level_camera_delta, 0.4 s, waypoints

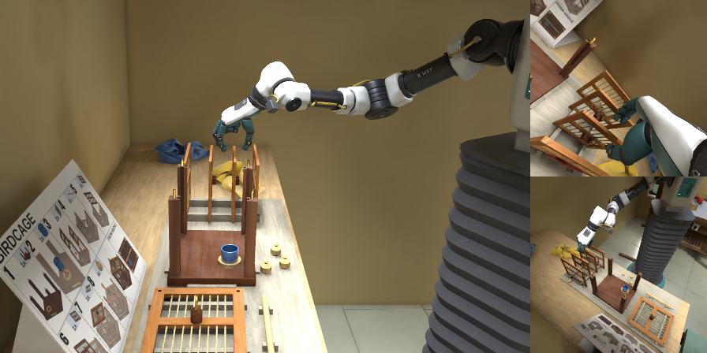R -64 400 1324, -2 96 26, -100 0 -8, 43, tips 15 18 124, 24 76 126, 6 76 125, -10 40 66, -21 39 59. Base. Camera 621, 2 34 94, 100 -5 0

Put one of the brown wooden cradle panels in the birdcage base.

R500508500500500500494t500505500i500495500m500495500l500500500 B500500500
